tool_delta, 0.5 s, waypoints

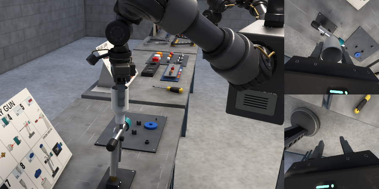R 344 378 1518, 0 100 0, -30 0 95, 52. L -62 352 873, 0 100 0, -18 0 98, 53. Base. Camera 624, 1 36 93, 100 -2 0

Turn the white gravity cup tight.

R500500500 L501500499500500462512 B500500500
